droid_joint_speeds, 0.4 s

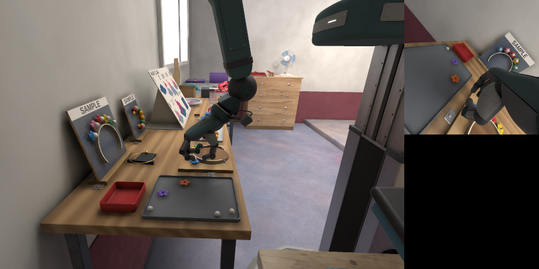R joints -14 74 121 -53 -3, 440 108 45, 2 -3 -100, 96 28 1, 8, tips 18 31 106, 18 64 108, 6 44 74. Torso joints 864. Base. Camera 340 659 327, 15 -93 -34, -99 -17 1

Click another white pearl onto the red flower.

[-0.42, -0.02, 0.06, 0.04, -0.21, 0.91, 0.000, 0.000, 0.000, 0.000, 0.000, 0.000, 0.000, 0.000, 0.000, 0.000, 0.000, 0.000, 0.000]
